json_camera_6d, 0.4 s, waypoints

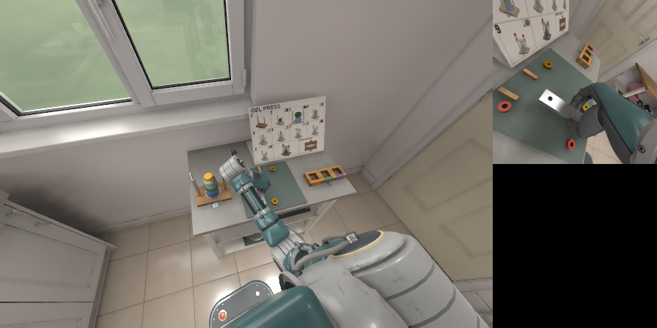R 50 109 768, 0 63 78, 97 -20 16, 22, tips 15 30 123, 23 67 125, 6 67 125, -10 42 56, -22 41 51. Base. Head -26 51. Camera 736, 0 -63 -78
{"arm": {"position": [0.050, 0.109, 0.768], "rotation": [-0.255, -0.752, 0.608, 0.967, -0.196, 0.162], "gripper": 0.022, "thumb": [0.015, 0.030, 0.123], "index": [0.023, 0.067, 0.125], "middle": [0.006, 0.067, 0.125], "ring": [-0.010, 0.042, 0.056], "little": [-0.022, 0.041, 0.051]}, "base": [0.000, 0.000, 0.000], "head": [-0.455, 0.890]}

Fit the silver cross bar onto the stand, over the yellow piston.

{"arm": {"position": [0.049, 0.108, 0.767], "rotation": [-0.255, -0.752, 0.608, 0.967, -0.196, 0.162], "gripper": 0.007, "thumb": [0.018, 0.055, 0.114], "index": [0.021, 0.054, 0.121], "middle": [0.006, 0.054, 0.120], "ring": [-0.010, 0.044, 0.056], "little": [-0.021, 0.042, 0.051]}, "base": [0.000, 0.000, 0.000], "head": [-0.454, 0.890]}
